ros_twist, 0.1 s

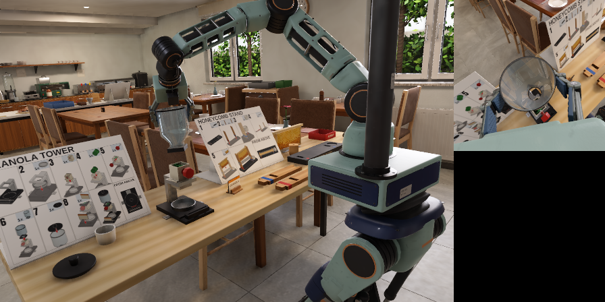R 521 359 316, 62 -26 -74, -32 -94 6, 99. Base. Camera -481 808 490, 81 -53 -26, -56 -82 -6

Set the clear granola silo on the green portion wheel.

twist: {linear: {x: -0.076, y: 0.076, z: 0.001}, angular: {x: -0.02, y: 0.07, z: 0.71}}
gripper: {position: 0.084}
cmd_vel: {linear: {x: 0.000, y: 0.000}, angular: {z: 0.00}}
